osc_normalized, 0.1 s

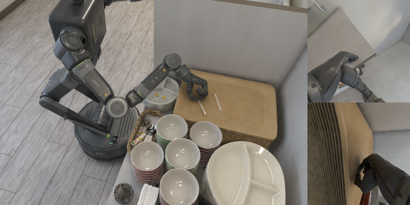R 612 -272 160, 25 -65 -72, 94 35 1, 0, tips 17 36 107, 19 52 108, 6 43 70, -10 40 63, -22 39 57. L 345 55 442, -38 -92 7, -93 37 -4, 96, tips 15 12 123, 21 -106 124, 4 -106 125, -13 -107 122, -28 -104 102. Camera 491 -954 983, -8 61 -78, 99 13 0

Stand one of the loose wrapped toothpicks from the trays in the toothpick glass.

[0.002, 0.005, 0.024, 0.000, 0.000, 0.000, 0.99, 0.000, 0.000, 0.000, 0.000, 0.000, 0.000, 0.000, 0.000, 0.000, 0.000, 0.000, 0.000, 0.000, 0.000, 0.000, 0.000, 0.000, 0.000, 0.000, 0.000, 0.000, -1.00, 0.000, 0.000, 0.000, 0.000, 0.000, 0.000, 0.000, 0.000, 0.000, 0.000, 0.000, 0.000, 0.000, 0.000, 0.000]
